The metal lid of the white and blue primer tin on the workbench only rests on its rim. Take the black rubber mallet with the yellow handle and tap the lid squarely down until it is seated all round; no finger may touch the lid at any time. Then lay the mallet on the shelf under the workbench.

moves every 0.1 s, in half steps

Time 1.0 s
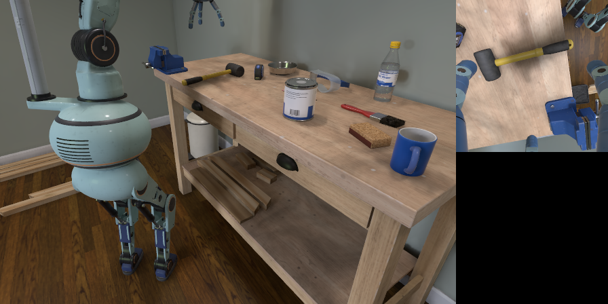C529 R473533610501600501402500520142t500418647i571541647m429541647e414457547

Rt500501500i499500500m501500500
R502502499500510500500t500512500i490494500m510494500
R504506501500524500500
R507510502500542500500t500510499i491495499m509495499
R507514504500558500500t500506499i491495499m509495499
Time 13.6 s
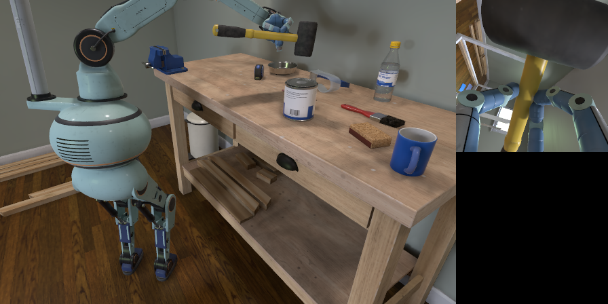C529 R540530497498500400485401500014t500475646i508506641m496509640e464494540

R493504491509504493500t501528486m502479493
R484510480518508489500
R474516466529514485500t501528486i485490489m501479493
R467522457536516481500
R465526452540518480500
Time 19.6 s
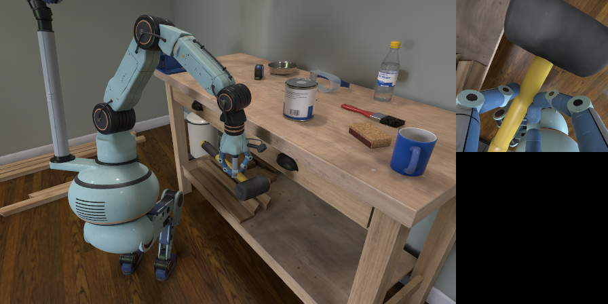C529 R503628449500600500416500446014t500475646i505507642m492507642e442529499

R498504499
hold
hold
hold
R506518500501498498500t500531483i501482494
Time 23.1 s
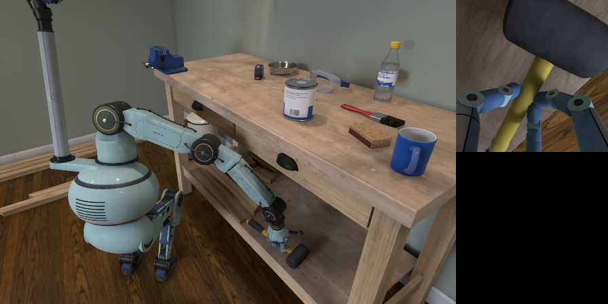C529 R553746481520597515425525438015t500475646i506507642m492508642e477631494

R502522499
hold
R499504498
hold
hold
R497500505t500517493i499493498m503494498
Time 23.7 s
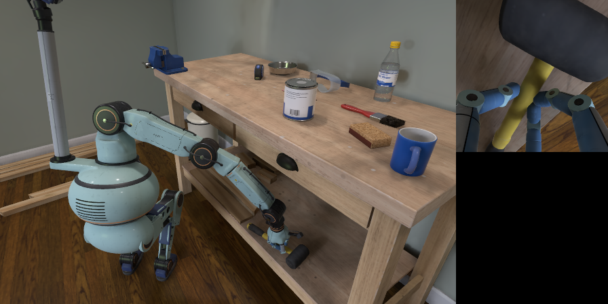C529 R554748481520597515426525438014t500475646i506507641m492508642e475635494

R494500510t500499500i499500500m501500500
R494498510t500498500i502501500m498501500
R497494503t500496500i504501500m495501500
R493480496t500490500i514507502m485506502
R484464488t500489500i520510504m478509503
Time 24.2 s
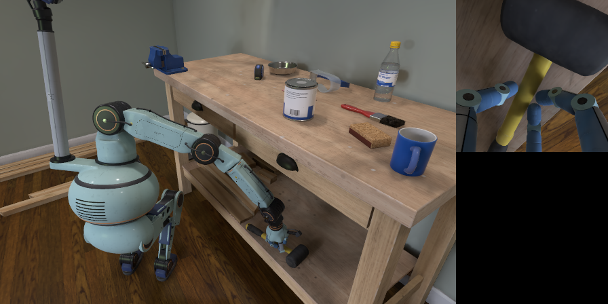C529 R552746482521597515426525438026t500469647i512510642m487511643e478629495

R474448468t500493500i519509504m482508503
R464444448i513505503m489505502
R459460430i507502501
R461478420m497501501
R466488422i502501500
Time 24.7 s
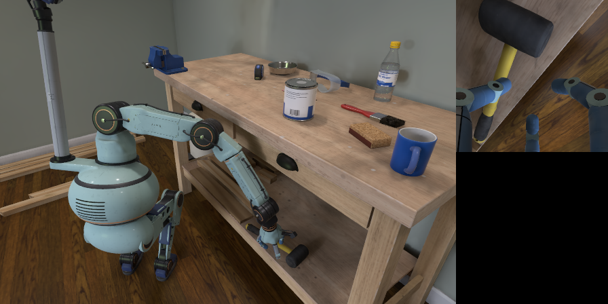C529 R544736469521597515426526438058t500462647i531518646m469519646e479612488

R471492435
R476494453
R482494466
R493496481
R498500494
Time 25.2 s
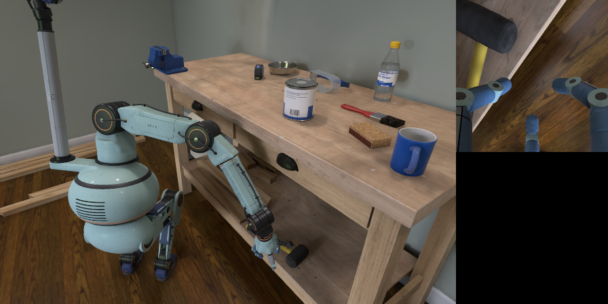C529 R538733455520597515426526438059t500462647i532519646m467519647e476610480

hold
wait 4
R502500499
hold
hold
hold
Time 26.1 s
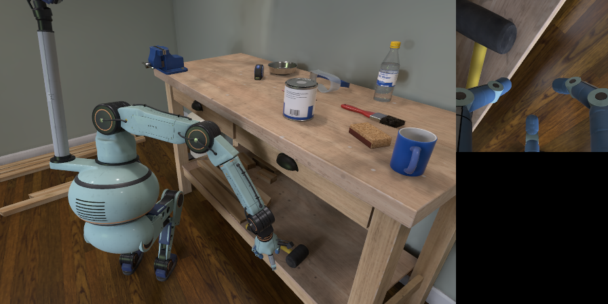C529 R538734455520597515426525438059t500462647i532519646m467519647e476610480

hold
hold
hold
hold
hold
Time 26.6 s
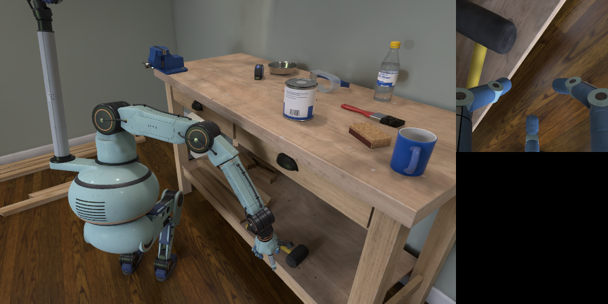C529 R538734455520597515426525438059t500462647i532519646m467519647e476610480

done
